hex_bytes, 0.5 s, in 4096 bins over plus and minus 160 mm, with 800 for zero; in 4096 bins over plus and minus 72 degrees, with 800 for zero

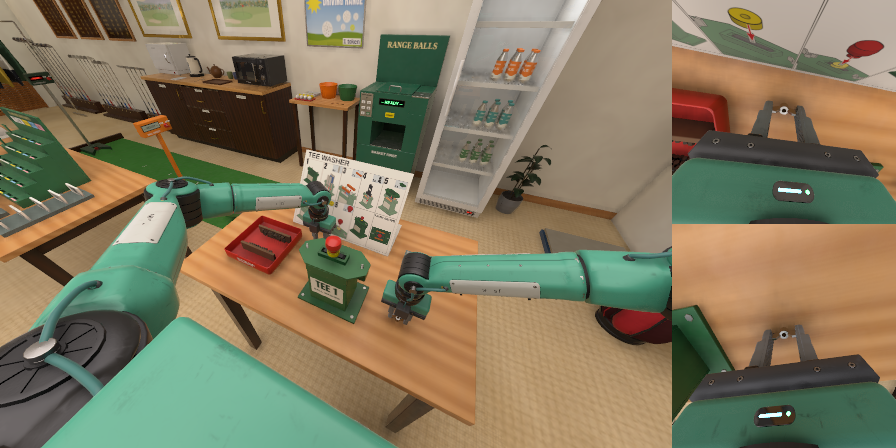R 177 620 295, 0 100 1, 90 0 -44, 33. L -58 619 591, 0 100 0, 90 0 -44, 33. Base. Head 26 42. Camera 640, 0 67 74, 100 0 0

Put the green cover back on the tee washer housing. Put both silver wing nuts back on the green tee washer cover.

7FA7FC49F800800800FFF8067FF4937FD7FD800C9F800800800800800
